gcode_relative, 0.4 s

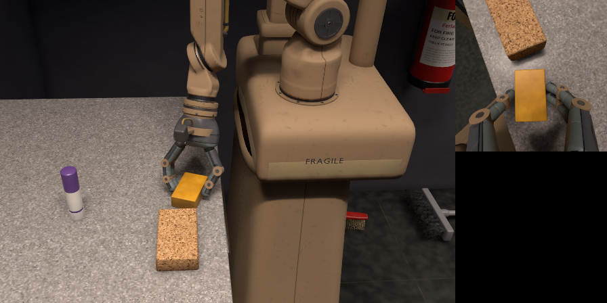R 208 -226 22, 43 -15 -89, -34 -94 0, 44, tips 0 -30 122, 10 28 123, -10 28 123. Camera 890 -222 587, -81 7 -58, 7 100 2

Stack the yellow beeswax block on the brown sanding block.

G91 G1 X0.0 Y0.0 Z0.0 A0.0 B0.0 C0.0 S24.2
M100 (thumb) 0.0 15.8 -5.0
M100 (index) 0.0 -10.1 -3.7
M100 (middle) 0.0 -10.4 -3.7
